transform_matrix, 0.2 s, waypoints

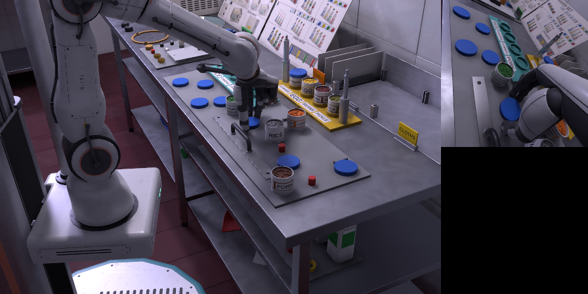R 450 288 29, 0 0 -100, 34 94 0, 59, tips 21 27 176, 34 108 178, 9 107 178, -14 57 93, -31 56 84. Camera 378 -976 722, -1 85 -53, 100 -2 -5
matrix: -0.940 0.342 -0.002 0.450 0.342 0.940 0.002 0.288 0.003 0.001 -1.000 0.029; gripper: 0.059; thumb: 0.021 0.027 0.176; index: 0.034 0.108 0.178; middle: 0.009 0.107 0.178; ring: -0.014 0.057 0.093; little: -0.031 0.056 0.084

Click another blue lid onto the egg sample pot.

matrix: -0.940 0.341 0.000 0.450 0.341 0.940 0.006 0.288 0.002 0.006 -1.000 0.026; gripper: 0.039; thumb: 0.022 0.032 0.177; index: 0.034 0.100 0.178; middle: 0.009 0.100 0.178; ring: -0.015 0.057 0.094; little: -0.030 0.056 0.085
